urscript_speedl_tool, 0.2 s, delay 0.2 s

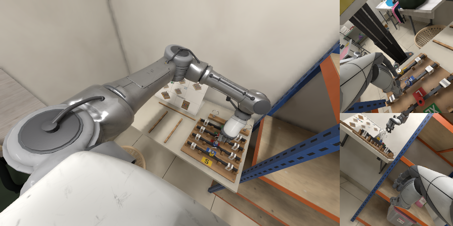R 298 781 -217, 23 87 44, 41 -50 76, 26, tips 15 30 134, 25 71 135, 6 72 136, -11 72 131. L 276 551 292, 10 99 12, 63 -15 76, 3, tips 17 -36 122, 19 -65 123, 7 -47 78, -11 -43 69. Base. Head 33 51. Camera 1592, 0 78 63, 100 0 0

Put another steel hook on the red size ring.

speedl(in_tool([0.000, 0.000, 0.000, 0.00, 0.00, 0.00]), a=5) # right
rq_move(192) # right
set_thumb([0.000, 0.000, 0.000]) # right
set_index([0.000, 0.000, 0.000]) # right
set_middle([0.000, 0.000, 0.000]) # right
set_ring([0.000, 0.000, 0.000]) # right
speedl(in_tool([0.000, 0.001, -0.002, 0.00, 0.11, -0.83]), a=5) # left
rq_move(239) # left
set_thumb([0.000, 0.000, 0.000]) # left
set_index([0.000, 0.000, 0.000]) # left
set_middle([0.000, 0.000, 0.000]) # left
set_ring([0.000, 0.000, 0.000]) # left
set_base([0.000, 0.000, 0.00])
set_head([0.00, 0.00])
